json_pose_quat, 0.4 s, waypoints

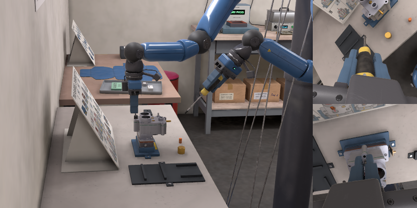R 614 -121 164, -1 0 -100, -32 -95 0, 7. L 400 70 282, 58 -27 -77, -81 -28 -52, 29. Base. Camera 1352 1521 746, -43 -85 -30, -89 45 2
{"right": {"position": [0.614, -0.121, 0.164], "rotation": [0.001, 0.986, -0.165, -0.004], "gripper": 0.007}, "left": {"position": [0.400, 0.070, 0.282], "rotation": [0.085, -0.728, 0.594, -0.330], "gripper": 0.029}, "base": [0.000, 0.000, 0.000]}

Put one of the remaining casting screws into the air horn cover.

{"right": {"position": [0.614, -0.119, 0.164], "rotation": [0.001, 0.987, -0.163, -0.004], "gripper": 0.000}, "left": {"rotation": [0.084, -0.728, 0.595, -0.330], "gripper": 0.000}}
